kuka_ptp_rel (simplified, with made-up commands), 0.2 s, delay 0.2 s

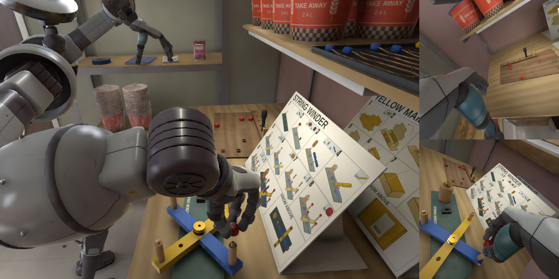R joints -34 70 82 85 106 -78 -44, 445 -826 1033, 1 0 -100, 94 34 1, 12, tips 21 41 153, 34 72 155, 9 74 154. L joints 147 38 -81 134 86 -97 96, 508 15 1203, 0 0 -100, -100 0 0, 119, tips 21 14 152, 30 -130 154, 6 -130 154. Torso joints 400. Camera 270 -1134 1406, 35 81 -47, 91 -41 -2

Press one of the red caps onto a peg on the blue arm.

R: PTP_REL {A1 0.03, A2 0.03, A3 -0.10, A4 -0.17, A5 0.04, A6 0.03, A7 -0.16}
R: GRIP(0.4)
